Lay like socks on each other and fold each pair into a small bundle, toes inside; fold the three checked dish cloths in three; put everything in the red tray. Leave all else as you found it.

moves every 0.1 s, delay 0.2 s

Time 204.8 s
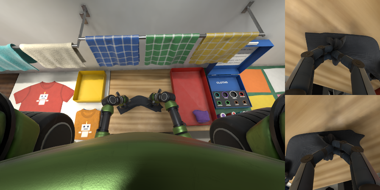C569 R523728322494600503590507457000t500494642i512507645m488507645e560652231 L467728317506600503586493550000t500507642i512492645m488490645e445650223 E500569

R493510503 L507510503
R493510502 L507510503
L505507502t500488494
R497503500 L503503501
hold
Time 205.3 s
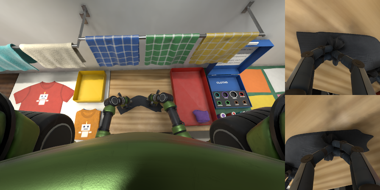C569 R520732322493600503590507457000t500494642i512507645m488507645e560653233 L470732318507600504586492550000t500507642i512492645m488491645e444651225 E500569

hold
hold
R499501500 L500501499
R498502501500500499500 L501502500500500501500
R498502501t500507497i500493497m500493497 Lt500493497i500507497m500508497
Rt500497501i500502500m500502500 L500501500t500503501i500498500m500499500
